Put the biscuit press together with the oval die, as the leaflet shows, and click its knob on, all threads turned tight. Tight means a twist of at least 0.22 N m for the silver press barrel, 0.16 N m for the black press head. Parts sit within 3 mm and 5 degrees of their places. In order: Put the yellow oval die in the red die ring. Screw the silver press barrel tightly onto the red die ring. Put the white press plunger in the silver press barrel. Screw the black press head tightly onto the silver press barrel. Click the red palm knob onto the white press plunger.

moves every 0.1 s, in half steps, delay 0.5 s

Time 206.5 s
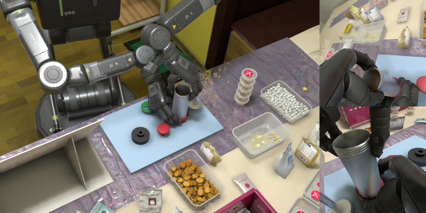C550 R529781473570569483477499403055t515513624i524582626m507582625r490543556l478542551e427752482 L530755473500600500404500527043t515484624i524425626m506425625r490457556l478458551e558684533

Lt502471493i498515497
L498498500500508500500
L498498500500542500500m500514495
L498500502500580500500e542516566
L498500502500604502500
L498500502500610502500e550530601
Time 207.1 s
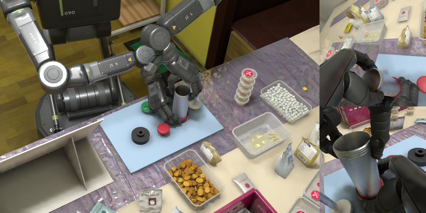C550 R529781473570569483477499403055t515513624i524582626m507582625r490543556l478542551e427752482 L530755473500600500404500528043t515484624i524425625m506425625r490457556l478458551e558684533

L498500502500608502500
L496500502500606500500
L498500502500598500500
L498500502500588502500
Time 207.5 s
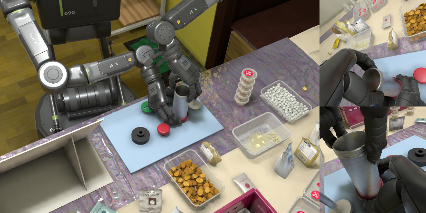C550 R529781473570569483477499403055t516513624i524582626m507582625r490543556l478542551e427752482 L530755473501600501426500567043t515484624i524426625m506426625r490457556l478458551e565687544

L498500502500582502500
L498500502500580502500
Re502504502 L498500502500582500500e506536499
L498498502500584500500e506552484
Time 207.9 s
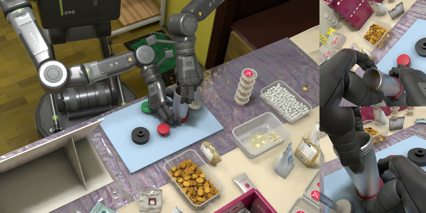C550 R529781473570569483477499403055t516513624i524582626m507582625r490543556l478542551e427752482 L530755473501600500498500600043t515484624i524426625m506426625r490457556l478458551e572694561

L500500502500590502500
L498500502500596502500
L498498502500604500500
L498498502500608500500
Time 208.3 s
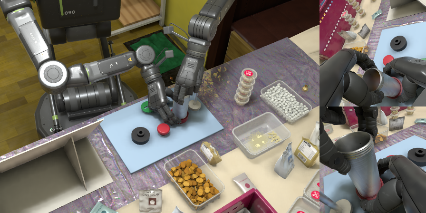C550 R529781473570569483477499403055t516513624i524582626m507582625r490543556l478542551e427752482 L530756473501600500551500586043t515484624i524426625m506426625r490457556l478458551e573700564

Rt501533492 L498498502500612500500
L498498502500610500500
L498498500500612500500e455498405
L498498500500610500500e450486413
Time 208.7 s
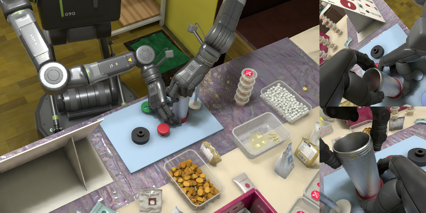C550 R529782473570569483477499403055t516513624i524582626m508582625r490543556l478542551e427753482 L530756473500600500590500544043t515484624i524426625m506426625r490457556l478458551e573706555

L498498500500610498500
L498498502500610498500e449484427
L498498500500610498500e446458436
L500498500500598498500e450440453
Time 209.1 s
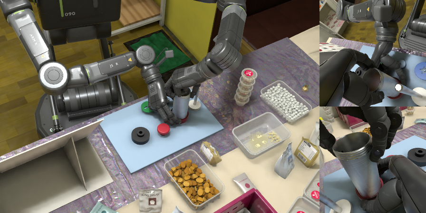C550 R529781473570569483477499403055t515513624i524582626m507582625r490543556l478542551e427753482 L530756473499600499595501469043t515484624i524426625m506426625r490457556l478458551e566708537

L500498500500560496500
Lt500471493m500513496
hold
hold
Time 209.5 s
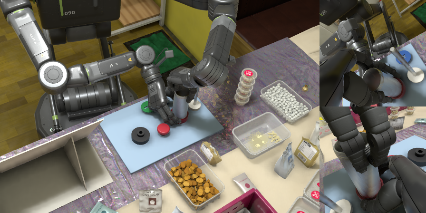C550 R529781473570569483477499403055t515513624i524582626m507582625r490543556l478542551e427753482 L530756473498600499548501412043t516484624i524425625m506426625r490457556l478458551e557703523

L498498500500502498500t500474494i499513497m500512496
Lt500488498i499506499m500506499
L498498500500502500500t501500500i499500500m500500501
L498498500500494500500t500501500i500499500m500499500
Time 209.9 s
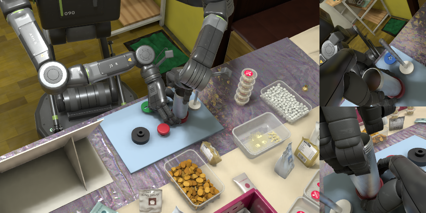C550 R529781473570569483477499403055t515513624i524582626m507582625r490543556l478542551e427753482 L531756473499600500523500403043t515484624i524425626m506426625r490457556l478458551e553698519

L498498502500456500500t500502500i500499500m500499499e513500515
L498498502500416500500t500502500i500498500m500498499
L500498502500392500500t500504500i499497500m500497500e543504555
L500498502500386500500t500505500i499493500m500493500r500502503l501502502
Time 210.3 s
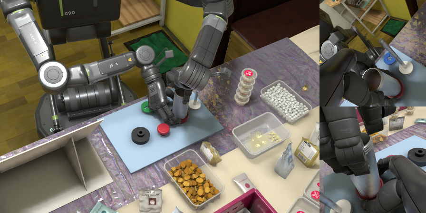C550 R529781473570569483477499403055t515513624i524582626m507582625r490543556l478542551e427753482 L531756473499600500522500403045t515484624i524424626m506425626r490457556l478458551e553698519

L500496502500384500500t500503500i500494500m500495500r500501503l500501503e552502580
L498496502500386500500i500497500r500502506l501502506
L498496502500388500500r500501503l500501503e545494595
L498498502498386500500i500501500l501502503
